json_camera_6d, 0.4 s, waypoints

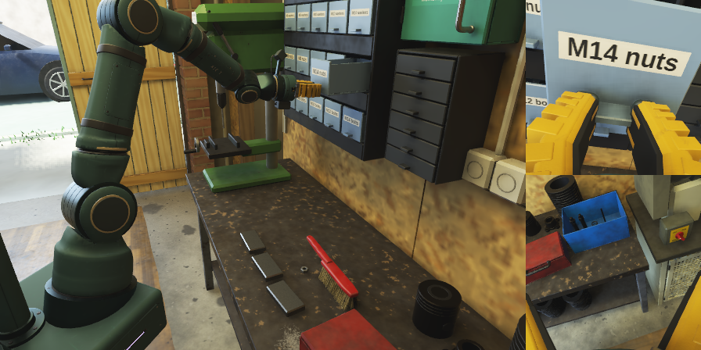R -146 225 149, 86 35 37, 20 44 -87, 87. L 141 -243 1003, 94 -6 34, 33 37 -87, 23. Camera 1500, -2 -92 -40
{"right": {"position": [-0.146, 0.225, 0.149], "rotation": [0.466, -0.826, -0.316, 0.196, 0.445, -0.874], "gripper": 0.087}, "left": {"position": [0.141, -0.243, 1.003], "rotation": [0.077, -0.927, -0.366, 0.332, 0.370, -0.867], "gripper": 0.023}}

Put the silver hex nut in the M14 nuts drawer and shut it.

{"right": {"position": [-0.146, 0.225, 0.149], "rotation": [0.466, -0.826, -0.316, 0.196, 0.445, -0.874], "gripper": 0.087}, "left": {"position": [0.135, -0.244, 1.003], "rotation": [0.077, -0.927, -0.366, 0.332, 0.370, -0.867], "gripper": 0.043}}
